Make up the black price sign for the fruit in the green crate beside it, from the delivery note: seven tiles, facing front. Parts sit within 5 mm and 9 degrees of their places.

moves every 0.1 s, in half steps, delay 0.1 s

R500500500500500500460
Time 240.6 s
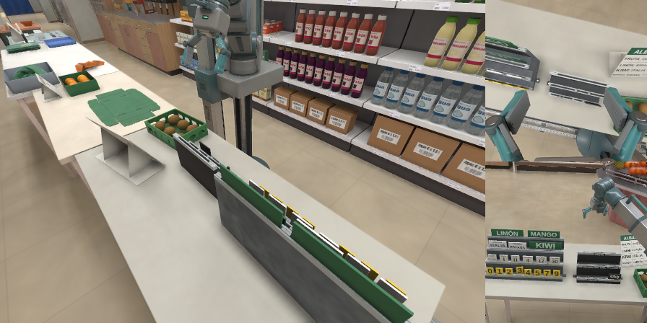C540 R471546399470587461416496554096e489507444

R508506493491518488460
R524516481477548471460
R537528470464576454460
R546534464457594442460
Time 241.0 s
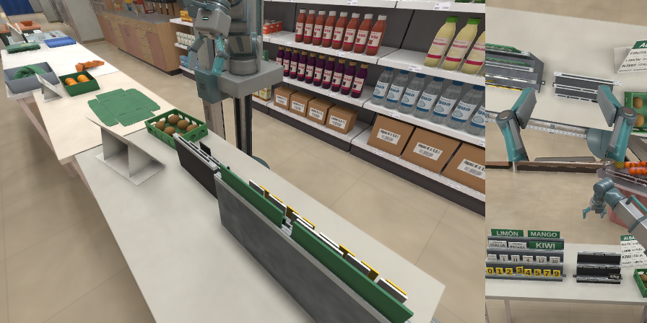C540 R475548396473586458432514572061e490509443

R546534462454600435460
R546534459456602432463
R546536459458602428500
R545536456461600426500
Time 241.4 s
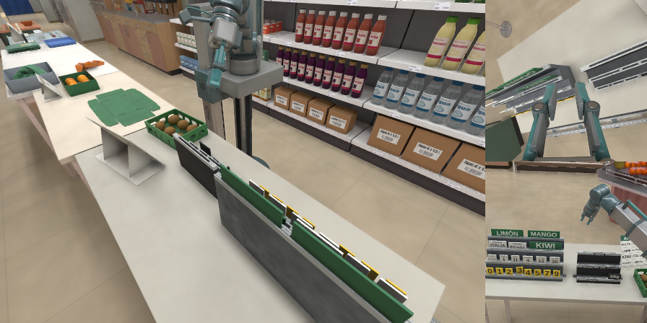C540 R482553390478584450488548587017e494515442

R545536456463600422500
R541536454465598419500
R540534453469598416500
R540536453473598414500
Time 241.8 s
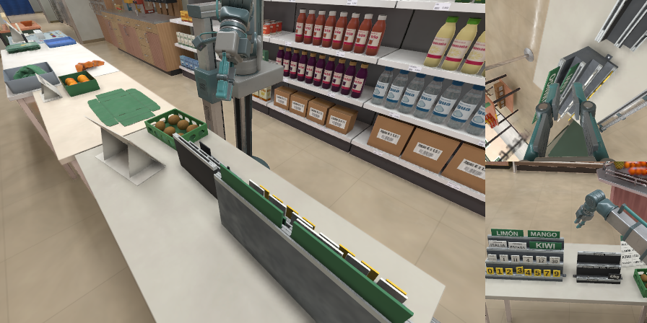C540 R488559383486582444552554567017e496520439

R538536452475596413500
R538534452479596410500
R537536450483594411500
R535534449487594408500
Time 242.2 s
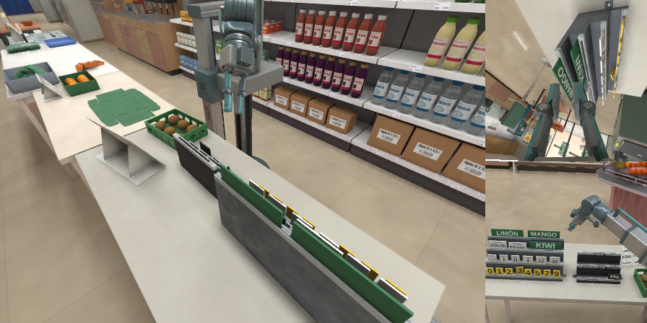C540 R494564376495580440594524524017e497526435

R534536448490592407500
R532536447494592405500
R531534449496592404500
R529534448501592404500
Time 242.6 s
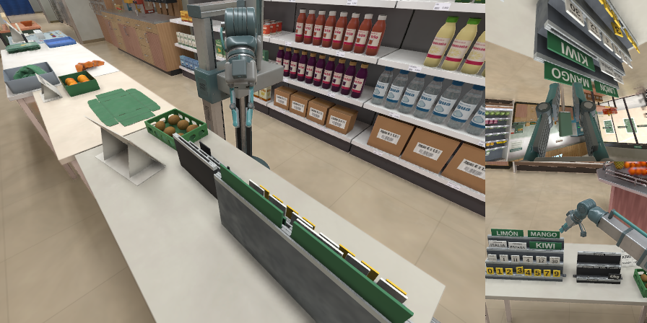C540 R499570368504578437594476476017e496531428

R528534445505590404500
R527534444508588404500
R527534444512588404500
R525534443515588403500
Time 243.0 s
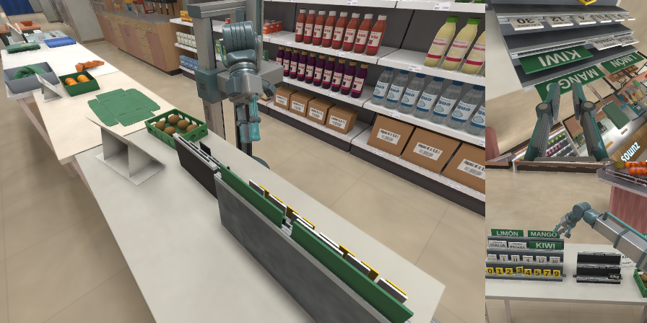C540 R503575359513576436551440439017e496536421

R524534445520586403500
R522534444522586403500
R520532443527586403500
R519534442531586403500
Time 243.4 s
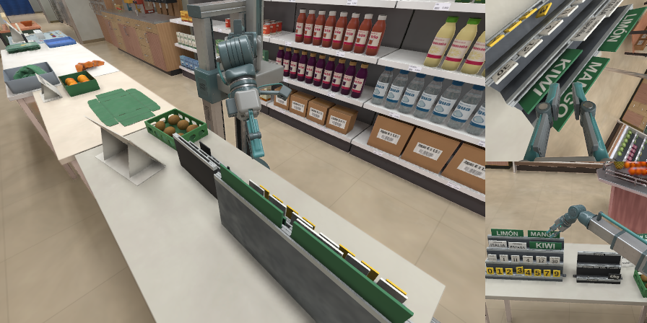C540 R506580352522574437494436423017e494541412

R520534440535584405500
R518532439536582406500
R517532441532568422500
R514532442522546448500
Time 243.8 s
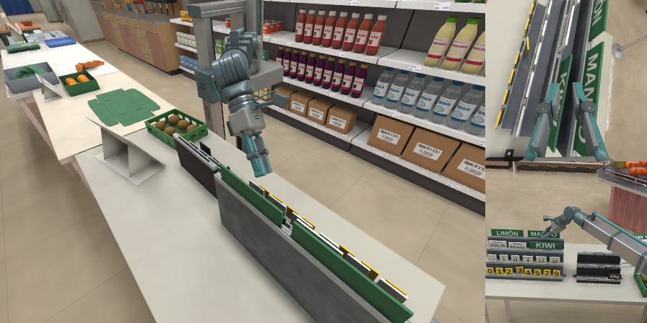C540 R509585342531573439437468430017e492547402

R510526453
R508518470
hold
hold
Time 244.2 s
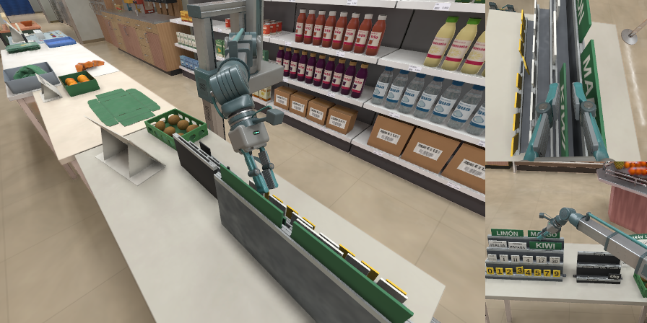C540 R510588336533572439427479435017e492550396

hold
hold
R498512499
R497524501
R497536501
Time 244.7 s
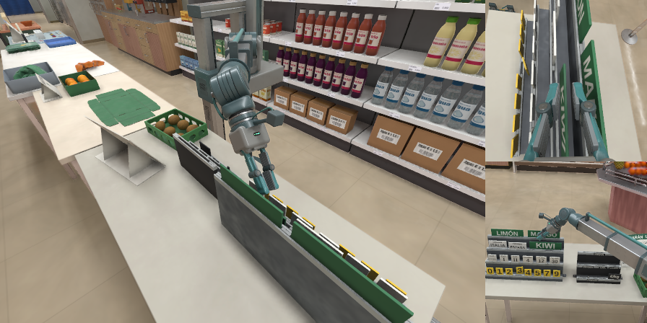C540 R510589336533572439427479435017e492551396

R497542501
R498540499
R500538500
R500532500
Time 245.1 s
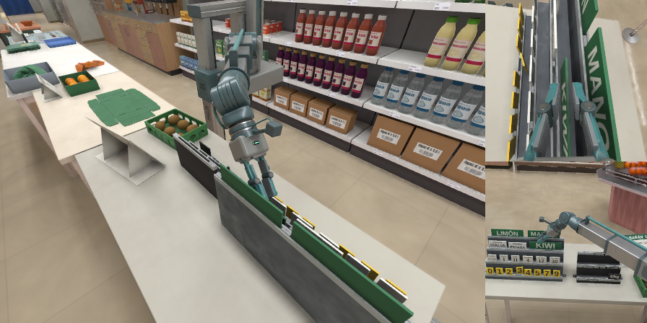C540 R510595336533572439427479435017e492556396

R502526501
R502524501
R503524502
R503524504
